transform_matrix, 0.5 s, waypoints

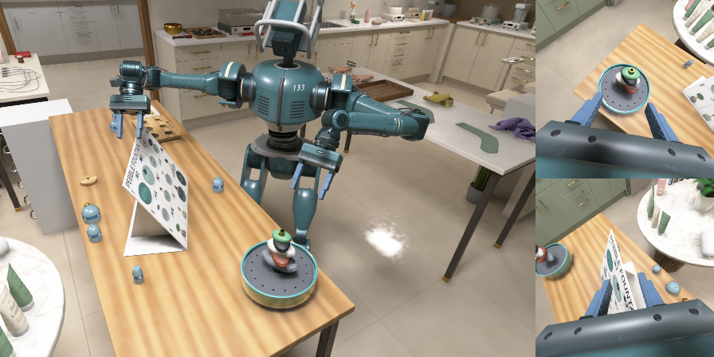R 505 -400 326, 65 20 -73, 28 -96 -1, 46. L 564 163 270, 60 -21 -78, -34 -94 -1, 74. Base. Camera 1370 202 820, -82 -16 -55, -22 98 5
right matrix: 0.706 0.281 0.650 0.505 0.202 -0.960 0.196 -0.400 0.679 -0.007 -0.734 0.326; gripper: 0.046
left matrix: 0.727 -0.342 0.596 0.564 -0.269 -0.940 -0.211 0.163 0.632 -0.007 -0.775 0.270; gripper: 0.074
base: 0.000 0.000 0.000

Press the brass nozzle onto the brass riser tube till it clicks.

right matrix: 0.704 0.302 0.643 0.500 0.222 -0.953 0.204 -0.509 0.674 -0.001 -0.738 0.274
left matrix: 0.744 -0.342 0.574 0.479 -0.270 -0.940 -0.211 0.210 0.612 0.002 -0.791 0.338
